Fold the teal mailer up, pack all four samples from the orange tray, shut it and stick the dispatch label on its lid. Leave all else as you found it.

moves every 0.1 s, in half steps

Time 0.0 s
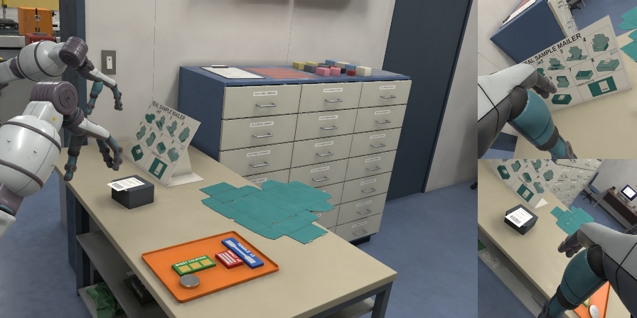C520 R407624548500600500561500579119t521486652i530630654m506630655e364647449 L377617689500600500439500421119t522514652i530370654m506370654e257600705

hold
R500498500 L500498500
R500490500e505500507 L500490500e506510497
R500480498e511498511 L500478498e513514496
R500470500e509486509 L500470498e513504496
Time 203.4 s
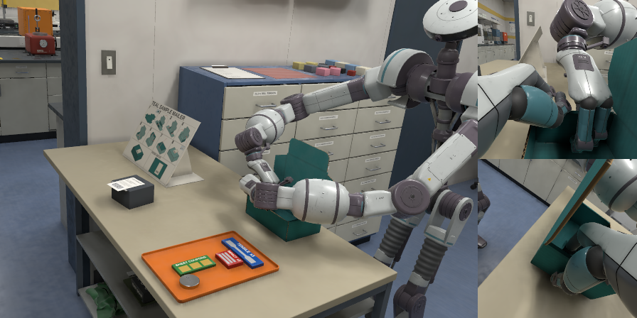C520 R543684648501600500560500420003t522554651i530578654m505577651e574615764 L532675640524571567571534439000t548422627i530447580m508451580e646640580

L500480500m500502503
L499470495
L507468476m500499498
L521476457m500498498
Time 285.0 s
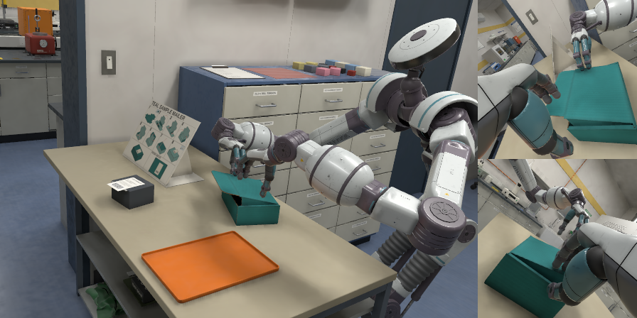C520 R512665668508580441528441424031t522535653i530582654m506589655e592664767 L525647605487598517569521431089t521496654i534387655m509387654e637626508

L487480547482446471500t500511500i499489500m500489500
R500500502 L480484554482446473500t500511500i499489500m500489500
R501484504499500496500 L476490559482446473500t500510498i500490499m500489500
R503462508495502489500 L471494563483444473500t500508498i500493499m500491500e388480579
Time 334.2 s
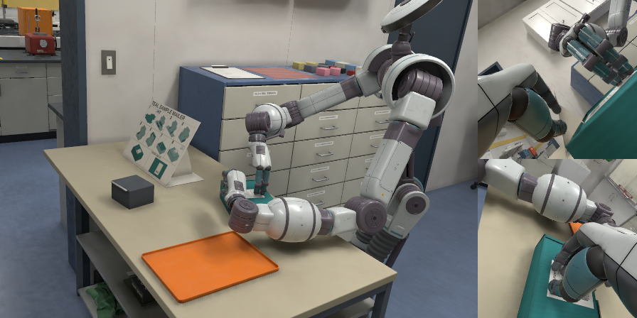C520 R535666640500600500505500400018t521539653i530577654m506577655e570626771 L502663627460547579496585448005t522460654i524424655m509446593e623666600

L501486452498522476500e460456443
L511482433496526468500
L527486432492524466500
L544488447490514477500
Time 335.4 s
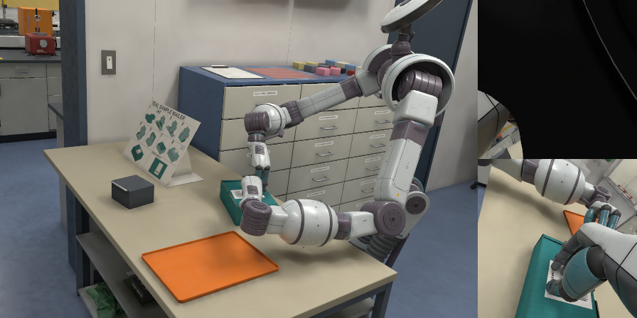C520 R534666639500600499505499400021t525536655i530578655m506577655e569626769 L522664611487561579509580440005t522460654i524424655m509446593e631660583

R465512482t496499500i500499500
R461512485t494501500
R459512489t493502499
R457512489t493502499
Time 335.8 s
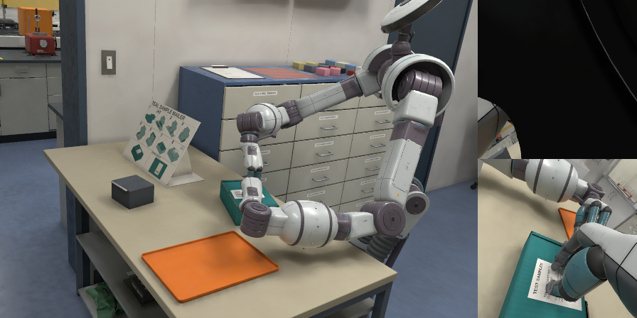C520 R526666636501600500505500400021t524536655i530577655m506577655e567624764 L522664611487560579509580440005t522460654i524424655m509446593e631660583

R457512491t494502499
R459510489t495502499
R459508491
R463506493t496501499
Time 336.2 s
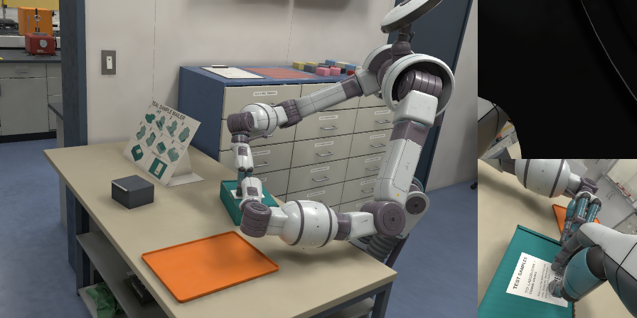C520 R518666633501600500505500400018t520539653i530577655m506577655e566622758 L522664611487561579509580440005t522460653i524424655m509446593e631660583

R472500496
R486486501t499500500
R500472506t502500500e493484513 Lt499501499
R519478513t503500501
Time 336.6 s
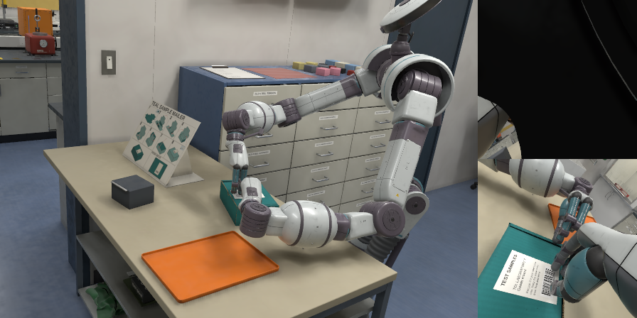C520 R514663633500600499505499400018t518539653i530577655m506577655e564620758 L522665611487560579509580440004t522460653i524424655m509446593e631660583

R537494519 Lt499501500
R560504526t502500500
R572502531
R570500529
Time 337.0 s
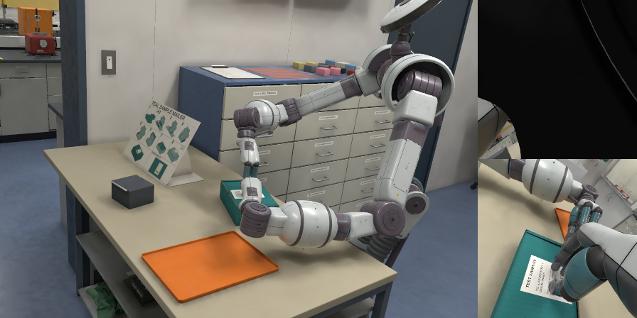C520 R526662639499600499505499400018t521539653i530577655m506577655e567623767 L522665611487560579509580440005t521460653i524424655m509446593e631660583

R556502524
R535514514
R515524507
R498524500
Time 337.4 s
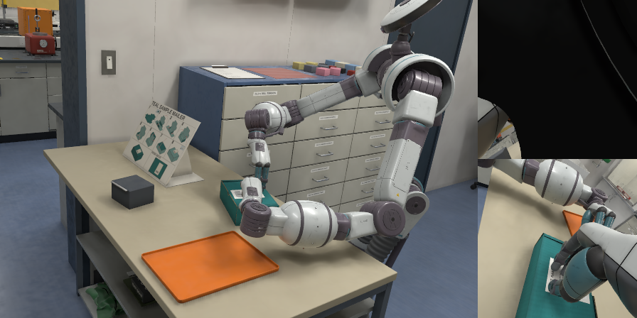C520 R534665643500600499505499400018t521539653i530577655m506577655e570626773 L522665611487560579509580440005t521460653i524424655m509446593e631660583

R488520497
R475512492
R465512490
R459512489
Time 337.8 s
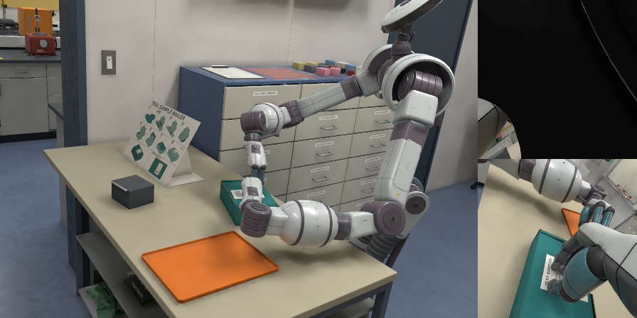C520 R530666641500600499505499400018t523539653i530577655m506577655e569625770 L522664611487561579509580440005t521460653i524424655m509446593e631660583

R457510489
R455510489t497499501i499501500
R455510491t496499501e488488479 Lt501501500
R457510489
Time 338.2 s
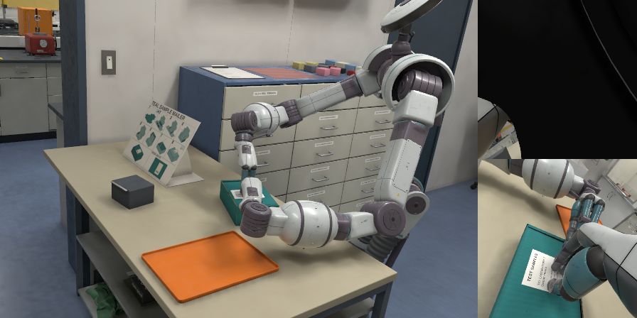C520 R521666639501600499505499400017t524540653i529577655m506577655e567623765 L522665611488561579509580440004t521459653i524424655m509446593e631660583

R459510489t495498500
R461510491
R465506492 L498498500
R478492496t495498500 L498484498498500498500t500502501
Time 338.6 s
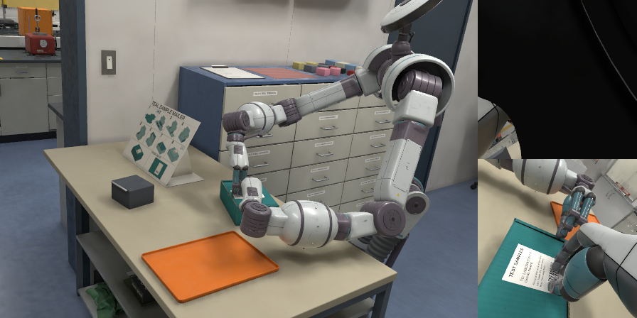C520 R514666636501600499505499400018t521539653i529577655m506577655e565621759 L522665611488561579509580440005t522460653i524424655m509446593e631660583

R490476501 L500468498494500498500
R498466502t500499500 L502460498492500501500t499500500
R500468502t503500500 L504466498494500500500t500499500
R500482500t503501500 L502482498
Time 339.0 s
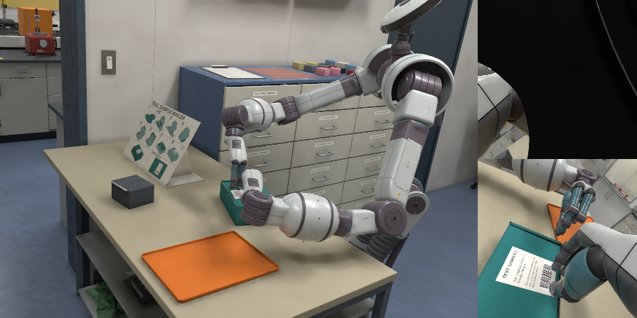C520 R513661637500600499505499400019t519538653i529577655m506577655e564618760 L522657611488564576510576436006t521461653i524424655m509446593e632659580

hold
hold
hold
R503488520496504500500t501499500i501501500m500501500 L507490485494496498500t500502500i500498500
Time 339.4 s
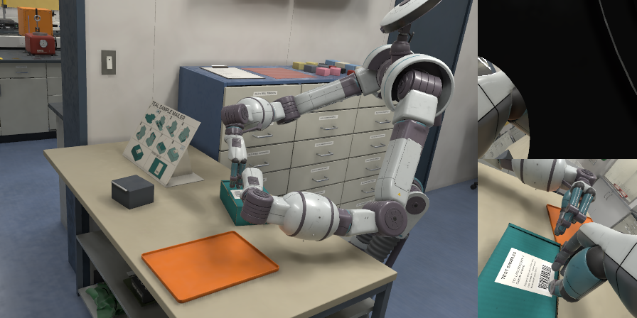C520 R512660636500600499505499400019t521539653i529577655m506577655e563618760 L522657610488564576510577436005t521460654i524424655m509446593e631658580

R509474543492508501500t501495500i501504500m500504500 L514478471488492497500t500505500i499495500
R513460567488512501500t500492500i500508500m500508500 L523466454484490495500t500509500i499492500
R516450581486514501500t500490500i500510500m500510500e525504601 L528460444480488495500t500510500i498490500
R517444593484516501500t500489500i500511500m500511500 L529454432477484494500t500511500i498489500
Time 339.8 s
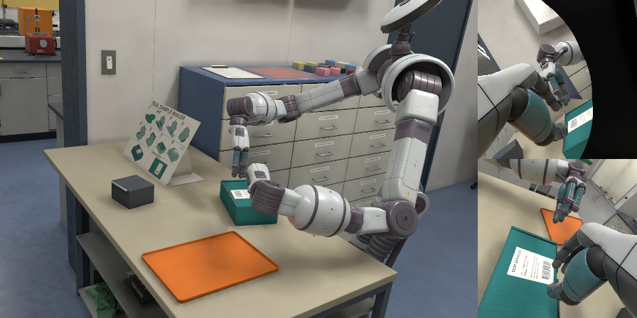C520 R514652649498600491497491400033t521531654i530585655m506585655e567620776 L526651601485573566517568429017t521468654i523416655m509446593e638654572

R517442595484516499500t500491500i500508500m500508500 L531450428476482494500t500509500i499491500e548456437
R516448591484516499500t500495500 L529456432476484494500e544456441
R514450581486514499500 L526460442480488495500e535462451
R513466565490512499500 L519474455486490495500
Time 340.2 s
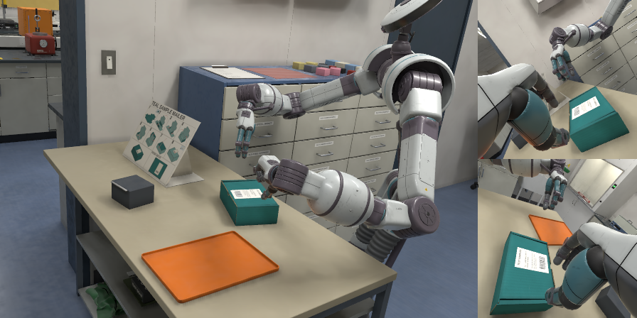C520 R517640668496598480485479403049t521523653i530593655m506593655e576621798 L533642586482584551529554421030t521477654i522407655m509446593e647646560

R505474546492508499500 L510478467490492497500
R502488522 L505490484
L502498494
hold
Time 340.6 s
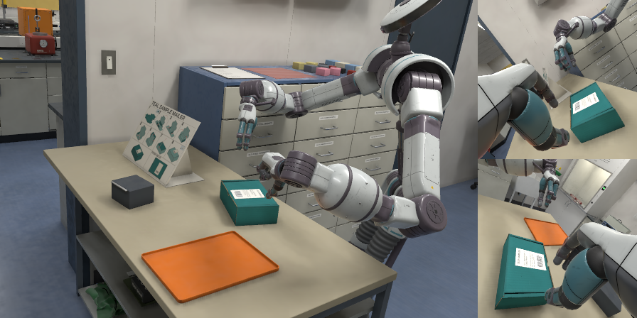C520 R518636674496597476482476405050t521523653i530593655m506593655e580621804 L534639581481587546533550420030t521477654i522407655m509446593e650643557

hold
hold
R500500502 L500500502
hold
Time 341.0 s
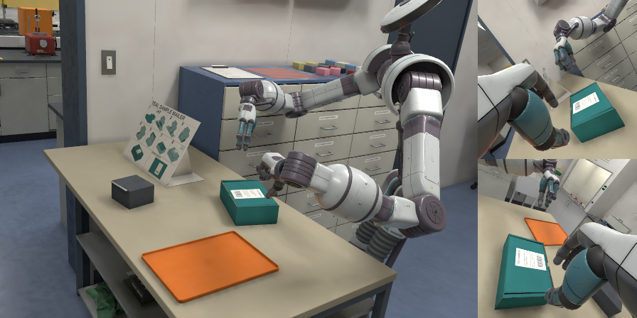C520 R518636674496597476482476405050t521523653i530593655m506593655e580621804 L534639581481587546533550420030t521477654i522407655m509446593e649643557

hold
hold
hold
hold
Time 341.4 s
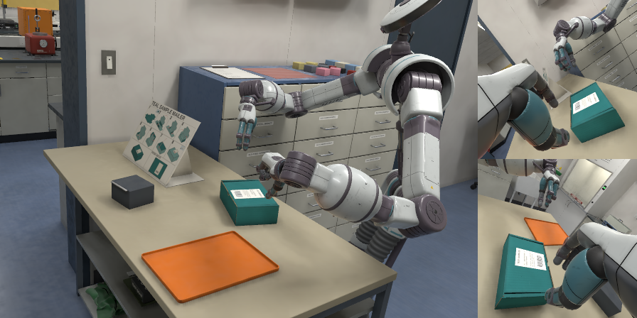C520 R518636674496597476482476405050t521523653i530593655m506593655e580621804 L534639581481587546533550420030t521477654i522407655m509446593e649643557

hold
hold
hold
hold
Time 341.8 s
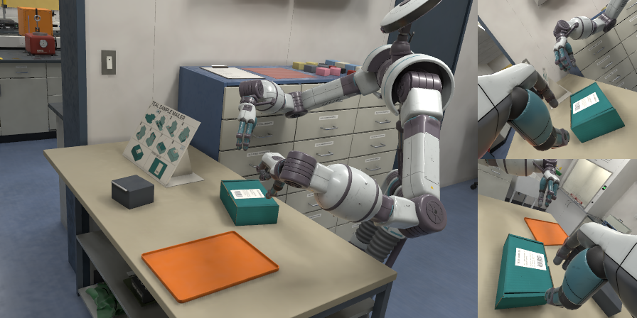C520 R518636674496597476482476405050t521523653i530593655m506593655e580621804 L534639581481587546532550420030t521477654i522407655m509446593e649643557

done
